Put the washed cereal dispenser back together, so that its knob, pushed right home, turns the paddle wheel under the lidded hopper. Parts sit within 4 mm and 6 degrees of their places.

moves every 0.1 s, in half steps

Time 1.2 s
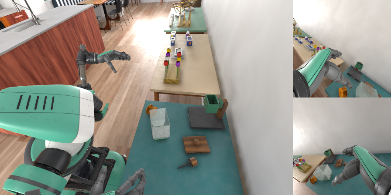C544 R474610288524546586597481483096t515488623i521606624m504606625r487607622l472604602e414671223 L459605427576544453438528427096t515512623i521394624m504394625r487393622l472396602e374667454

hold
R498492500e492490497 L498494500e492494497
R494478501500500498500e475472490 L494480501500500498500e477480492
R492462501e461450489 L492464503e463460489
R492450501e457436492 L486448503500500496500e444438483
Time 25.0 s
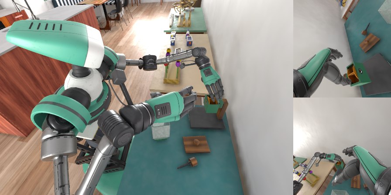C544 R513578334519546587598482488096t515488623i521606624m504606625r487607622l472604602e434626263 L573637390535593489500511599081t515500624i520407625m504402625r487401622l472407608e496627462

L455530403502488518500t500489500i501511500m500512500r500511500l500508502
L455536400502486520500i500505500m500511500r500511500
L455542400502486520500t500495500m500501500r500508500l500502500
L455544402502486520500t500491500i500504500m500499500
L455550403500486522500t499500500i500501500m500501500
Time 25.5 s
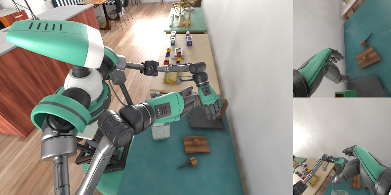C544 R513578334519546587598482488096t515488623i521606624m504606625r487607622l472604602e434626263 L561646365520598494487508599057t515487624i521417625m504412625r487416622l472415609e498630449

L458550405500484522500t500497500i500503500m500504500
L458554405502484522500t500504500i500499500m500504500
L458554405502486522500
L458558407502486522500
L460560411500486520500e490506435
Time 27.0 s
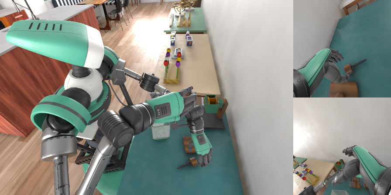C544 R513578334519546587598482488096t515488623i521606624m504606625r487607622l472604602e434626263 L542675325492600497466500594057t515489624i521417625m504417625r487416622l472415609e494634420

L496534500500498500500
L496542500e496510502
L498538500e500500504
L500532500e500500502
L500528500e498504500
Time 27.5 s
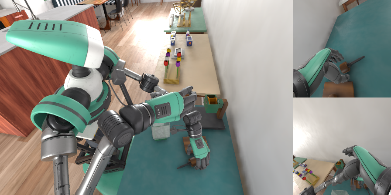C544 R513578334519546587598482488096t515488623i521606624m504606625r487607622l472604602e434626263 L541685325492600497466500594057t515489624i521417625m504417625r487416622l472415609e494635420

L500524500e498506498
L500520500e498502500
L500512500e498500500
L500504500
hold
hold
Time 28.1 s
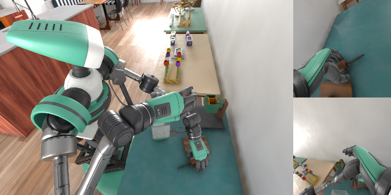C544 R513578334519546587598482488096t515488623i521606624m504606625r487607622l472604602e434626263 L541688325491600497466500594057t515489624i521417625m504417625r487416622l472415609e493636420

hold
Rt500505501i500495501m500494500r500495500l500496502 Lt500495500i500505500m500505500r500505500l500505500
Rt500510501i500490501m500489500r500489500l500492504
Rt500512503i500493502m500495500r500494500l500496502 Lt500495500i500505500m500505500r500505500l500505500
Rt500502500i500499500r500499500l500503499 Lt500496500i500505500m500505500r500505500l500505500
Rt500501500i500499500m500499500r500498500l500501500 Lt500496500i500505500m500505500r500506500l500505500
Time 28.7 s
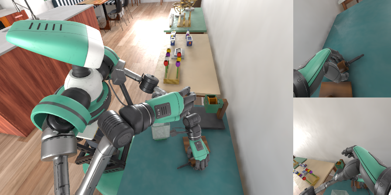C544 R513578334519546587598482488086t515498625i521597626m504599625r487599622l472601604e434626263 L541688325491600497466500594043t515483624i521425625m504424625r487424622l472423609e493636420

Rt500517501i500491501m500494500l500497502 Lt500496500i500505500m500505500r500506500l500505500
Rt500499499i500500499m500498500r500499500l500501500 Lt500496500i500505500m500505500r500506500l500505500
Rt500503500i500499500m500499500r500499500l500499501 Lt500496500i500505500m500505500r500506500l500505500
Rt501514499i500493500m500495500l501498501 Lt500501500i500501500m500505500r500506500l500505500
Rt500496499i500501500m500499500 Lt500491498i500504499m500502499l500504500
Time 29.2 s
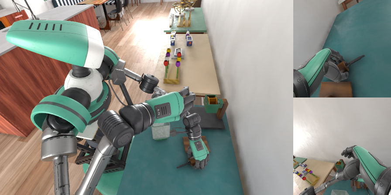C544 R513578334519546587598482488065t516511626i521590626m504593625r488596622l472598606e434626263 L541688325491600497466500594036t515482625i521430625m504430626r487433622l472431609e493636420

Ri500504499m500501500 Lt502475494i500511497m500505498
Rm500503500 Lt504461486i499519494m500509496
Lt504460484i499522493m501511496
Lt504461484i499524492m501514495r500502500l500502500
L497488508i499525492
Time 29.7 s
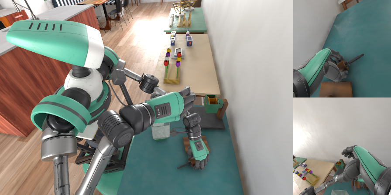C544 R513578334519546587598482488082t515499624i521596625m504595625r488596622l473597606e434626263 L541688325491600497466500594032t516476624i521429625m504429625r487435622l472433609e493636420

L492468521500498502500
R508510505 L485454539497488512500
R525530514 L483454556494474529500
R546554524500500502500 L481462564494464541500
R565572530500500504500 L485470562494460547500
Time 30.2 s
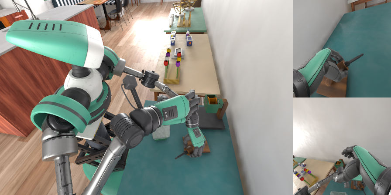C544 R520585337518546587598482489082t515499624i521596625m504595625r488596622l473597606e436628264 L537678337473596491449494586032t516476624i520429625m504429625r487436622l472434609e495637433

R573582536499500506500 L487476557494458549500
R574586538499500506500 L487480557494458551500
R574586538499500506500 L487480557494458549500e491510557
R574586540501500506500 L487482559494458549500
R572586540501500506500 L487482559494458549500t503462485
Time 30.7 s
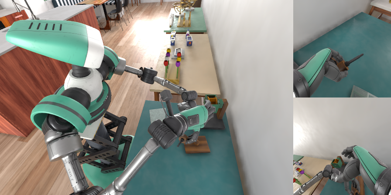C544 R538607346515547587599488490082t515499624i521596625m504595625r488596622l473597606e445636272 L533673350443577470428472563032t516476624i520429625m504429625r487436622l472434609e493641447

R572588542499500506500 L487484559492458549500
R572586542499500506500 L489484559492458547500
R572584544499500506500 L489484561494458547500
R570584546499500506500 L489484561494458549500
R568586546499500506500 L489486561492458549500
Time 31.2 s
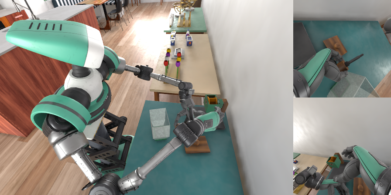C544 R556629358511549587599494491082t515499624i521596625m504595625r488596622l473597606e455643284 L530668365434548442427444538032t515476624i520429625m504429625r487436622l472434609e487645462

R568586548499502506500 L489486563492460549500
R567584550499502506500 L491486563494460547500
R565584555501502506500 L493486563494458547500e463496561
R561584557501500506500 L495488563492458547500
R556580561 L499486562492458547500
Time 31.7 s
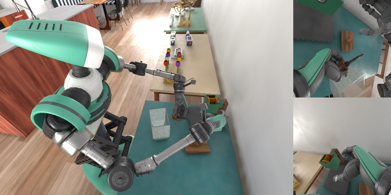C544 R571648370508549587600499492082t515499624i521596625m504595625r488596622l473597606e466645300 L528664378444521420443420519032t515476624i520429625m504429625r487436622l472434609e477646478

R548574564498502502500 L503486560492460547500
R535558557 L507486560494460549500
R522542546 L513488557494458549500
R511522529 L521486552494458547500
R503508514 L530488546492458547500t502463485
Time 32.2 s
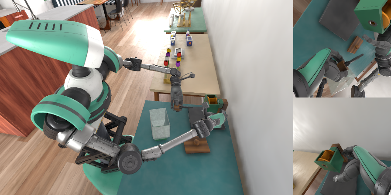C544 R579662383507550586600500492082t515499624i521596625m504595625r488596622l473597606e471645314 L532660392474498403475403508032t515476624i520429625m504429625r487436622l472434609e468643489

L543488538492462543500
L559492529493468539500
L564492519496476526500
L555498507
L536498501
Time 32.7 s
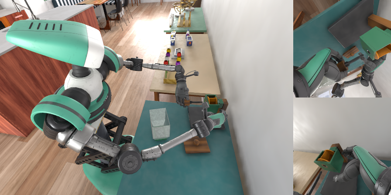C544 R579662383508550586600500491082t515499624i521596625m504595625r488596622l473597606e471645314 L547658399500490400501400510032t514476624i520429625m504429625r487436622l472434609e470642488

L516498499500500500500
hold
hold
L500500500
R500500500 Lt504463485i501525492m500515495r500507500
Lr501513497
